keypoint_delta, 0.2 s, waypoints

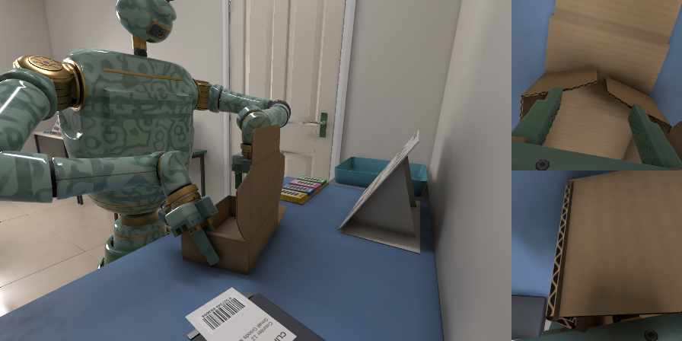R -76 297 463, 53 80 -29, 32 13 94, 22. L -5 247 690, 0 100 0, 94 0 -33, 70. Base. Camera 328, 0 24 97, 100 -2 0

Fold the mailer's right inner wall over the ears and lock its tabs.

R500514501499493486504498497 L502507499503501500495499503 B500500500
